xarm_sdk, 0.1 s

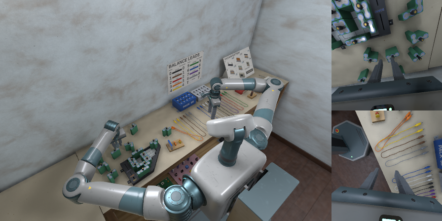R 451 -395 188, 0 0 -100, 87 -50 0, 60. L 683 257 126, 30 -4 -95, 11 99 -1, 30. Base. Camera -139 413 1093, 61 -43 -66, -60 -80 -5
right.set_servo_cartesian([451.3, -395.0, 187.9, 179.9, 0.1, 59.9])
right.set_gripper_position(398)
left.set_servo_cartesian([682.5, 256.6, 126.4, -179.6, 17.7, 174.1])
left.set_gripper_position(198)
base.move(0.0, 0.0, 0.0)

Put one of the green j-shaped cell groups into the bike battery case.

right.set_servo_cartesian([451.2, -395.1, 187.9, 179.9, 0.1, 59.9])
left.set_servo_cartesian([760.0, 274.5, 127.3, -180.1, 18.1, 198.4])
base.move(0.0, -0.1, 0.0)
